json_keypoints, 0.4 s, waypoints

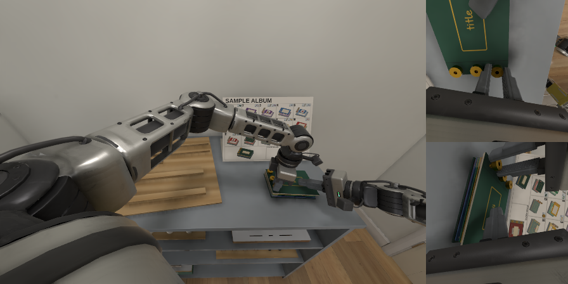R 567 -6 63, 15 85 -50, 8 50 86, 0. L 505 67 55, 0 1 -100, -94 -33 0, 21. Base. Camera 108 53 495, 63 49 -60, 62 -79 0
{"right": {"points": [549.3, -107.7, 123.8, 566.2, -10.6, 54.6, 567.8, -0.7, 71.9]}, "left": {"points": [505.6, 66.5, 174.8, 485.7, 60.6, 54.9, 524.4, 74.1, 54.8]}, "base": [0.0, 0.0, 0.000]}

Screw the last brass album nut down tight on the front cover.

{"right": {"points": [549.5, -107.6, 123.6, 566.4, -10.5, 54.4, 568.1, -0.6, 71.7]}, "left": {"points": [505.6, 66.5, 170.4, 488.5, 61.7, 50.4, 521.7, 73.3, 50.4]}}
